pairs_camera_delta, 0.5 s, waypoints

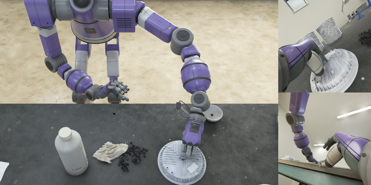R -59 9 1277, 82 44 -36, 1 -65 -76, 50, tips 15 14 125, 21 79 125, 4 79 125, -12 80 122. L 171 244 1065, -15 93 34, 25 -30 92, 0, tips 21 -44 80, 17 -50 125, 6 -44 74, -10 -40 67. Camera 1003, 1 -65 -76

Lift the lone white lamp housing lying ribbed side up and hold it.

R: position x=+7 y=+12 z=-9 rotation rx=-0.1 ry=+0.0 rz=+0.1 grip=+1 thumb thumb_x=+1 thumb_y=+0 thumb_z=+0 index index_x=+0 index_y=+0 index_z=+0 middle middle_x=+0 middle_y=+0 middle_z=+0 ring ring_x=+0 ring_y=+0 ring_z=+0 | L: position x=-13 y=-30 z=+34 rotation rx=+0.5 ry=+1.4 rz=+1.9 thumb thumb_x=+0 thumb_y=+0 thumb_z=+0 index index_x=+1 index_y=+6 index_z=-2 middle middle_x=+0 middle_y=+0 middle_z=+0 ring ring_x=+0 ring_y=+0 ring_z=+0
